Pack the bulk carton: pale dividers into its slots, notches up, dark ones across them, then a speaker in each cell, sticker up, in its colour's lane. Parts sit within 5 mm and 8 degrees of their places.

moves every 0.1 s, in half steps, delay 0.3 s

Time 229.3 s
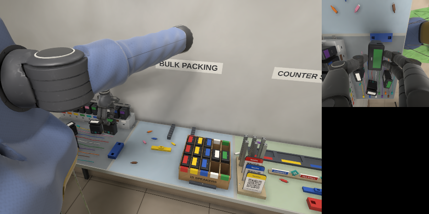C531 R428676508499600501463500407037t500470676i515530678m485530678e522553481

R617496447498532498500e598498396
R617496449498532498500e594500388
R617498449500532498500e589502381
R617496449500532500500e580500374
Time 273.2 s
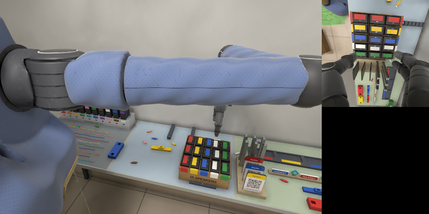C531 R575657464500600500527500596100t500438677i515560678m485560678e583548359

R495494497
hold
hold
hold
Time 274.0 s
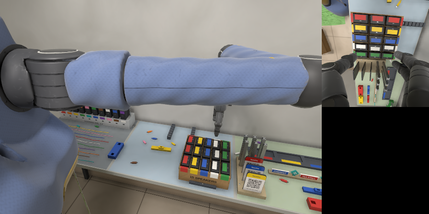C531 R574657464500600500527500596100t500438677i515560678m485560678e583548359

hold
hold
hold
hold
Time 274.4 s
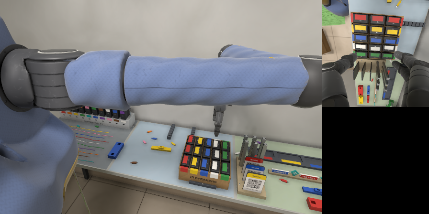C531 R574657464500600500527500596100t500438677i515560678m485560678e583548359

done
